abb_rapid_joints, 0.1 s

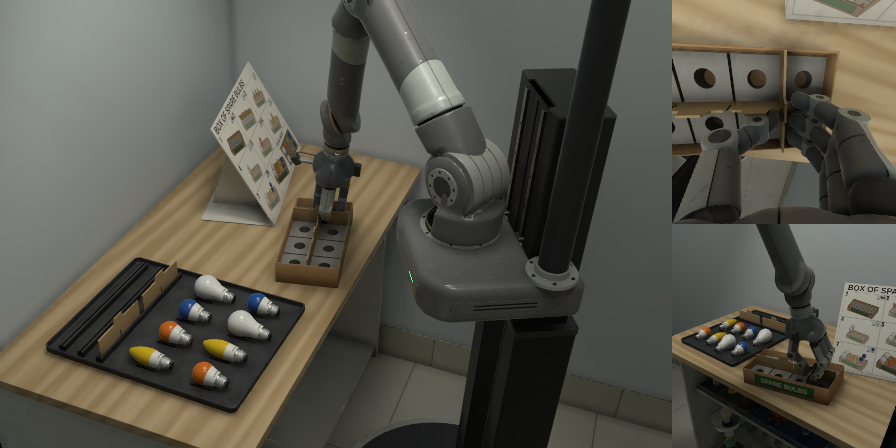R joints 57 41 -12 119 34 15 0, 249 -466 78, 7 -16 -99, -28 -95 13, 13, tips 0 -19 175, 30 17 178, 0 17 178, -30 17 178. Torso joints 809. Base. Camera 455 1196 1160, -11 -82 -56, -99 12 3
MoveAbsJ [57.2,41.0,-12.3,119.2,33.6,15.2,0.2], vmax, fine, tool0;
g_MoveTo 12.6;
Set_thumb [0.0,-19.0,175.2];
Set_index [30.3,17.2,177.7];
Set_middle [0.0,16.9,177.8];
Set_ring [-30.3,16.6,177.9];
Set_torso [809.2];
Set_base [0.0,0.0,0.0];

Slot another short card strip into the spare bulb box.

g_MoveTo 13.2;
Set_thumb [0.0,-19.3,175.2];
Set_index [30.3,17.8,177.4];
Set_middle [0.0,17.2,177.5];
Set_ring [-30.3,17.0,177.8];
